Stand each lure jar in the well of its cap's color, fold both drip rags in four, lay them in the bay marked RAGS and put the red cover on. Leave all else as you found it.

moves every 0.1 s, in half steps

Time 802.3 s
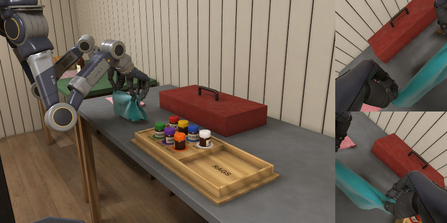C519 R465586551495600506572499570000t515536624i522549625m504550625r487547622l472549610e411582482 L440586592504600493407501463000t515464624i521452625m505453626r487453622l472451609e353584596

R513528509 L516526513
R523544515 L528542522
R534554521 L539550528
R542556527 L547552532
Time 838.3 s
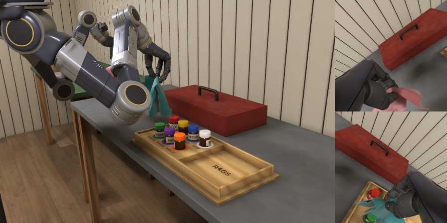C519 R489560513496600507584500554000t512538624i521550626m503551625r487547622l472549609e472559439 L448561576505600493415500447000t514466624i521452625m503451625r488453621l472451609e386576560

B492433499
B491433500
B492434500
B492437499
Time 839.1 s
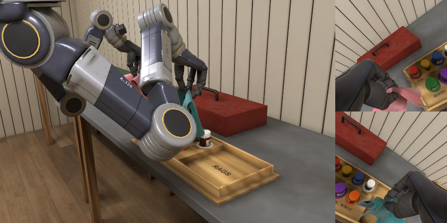C519 R513560463496600507585500553000t512538624i521550626m503551625r487547622l472549609e496559388 L473561526505600493415500447000t514466624i521452625m503451625r488453621l472451609e410576509

B494457500
B495464500
B496470500
R495498505 B497477499
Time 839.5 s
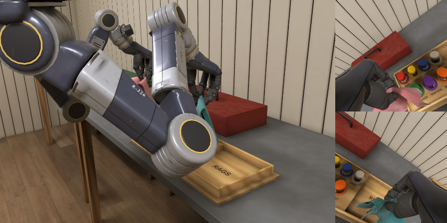C519 R519560449496600507585500553000t512538624i521550626m503551625r487547622l472549609e503559372 L479560512505600493415500447000t514466624i521452625m503451625r488453621l472451609e418576494

B498484499
B499491500
hold
hold
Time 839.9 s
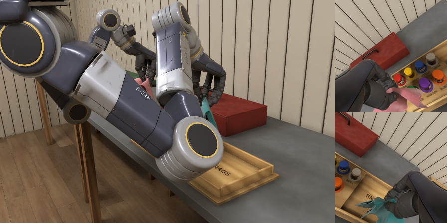C519 R521560446496600507585500553000t512538624i521550626m503551625r487547622l472549609e505559368 L481561509504600493415500447000t514466624i521452625m503451625r488453621l472451609e420576490

hold
hold
hold
hold
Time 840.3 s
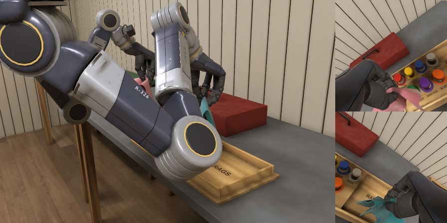C519 R521560446496600507585500553000t512538624i521550626m503551625r487547622l472549609e505559368 L481561509505600493415500447000t514466624i521452625m503451625r488453621l472451609e420576490

hold
hold
hold
hold
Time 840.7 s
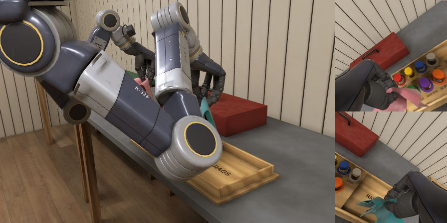C519 R521560446496600507585500553000t512538624i521550626m503551625r487547622l472549609e505559368 L480561509505600493415500447000t514466624i521452625m503451625r488453621l472451609e420576490

hold
hold
hold
hold
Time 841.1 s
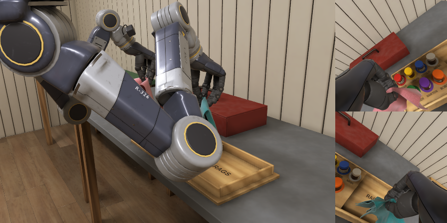C519 R521560446496600507585500553000t512538624i521550626m503551625r487547622l472549609e505559368 L481561509505600493415500447000t514466624i521452625m503451625r488453621l472451609e420576490

hold
hold
hold
hold
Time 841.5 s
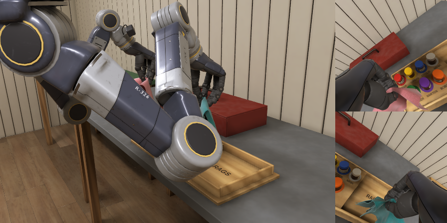C519 R521560446496600507585500553000t512538624i521550626m503551625r487547622l472549609e505559368 L480561509505600493415500447000t514466624i521452625m503451625r488453621l472451609e420576490

hold
hold
hold
hold
